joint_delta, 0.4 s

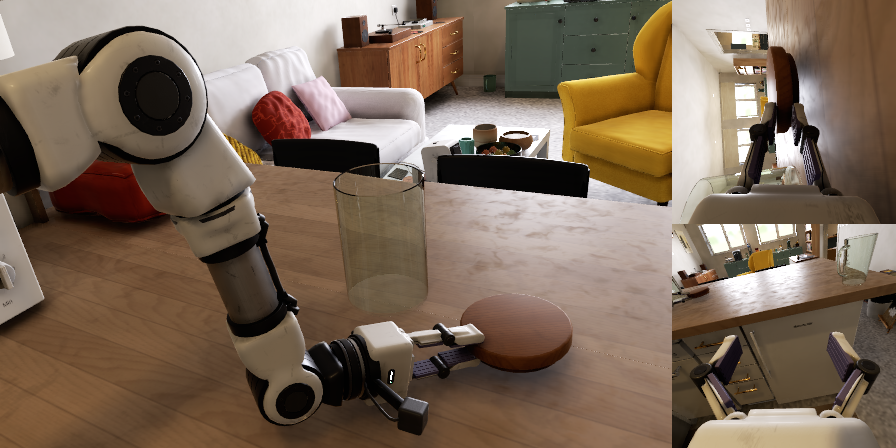R joints 111 43 105 99 -72 6, 583 -330 98, 76 64 -7, 63 -76 -14, 96. L joints 103 33 94 -25 70 87, 677 490 39, 97 13 -18, -18 -3 -98, 18. Torso joints 746. Camera 450 4 460, 17 89 -43, 97 -24 -11

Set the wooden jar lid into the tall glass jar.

R500500500500500500500 L565506556539491462492
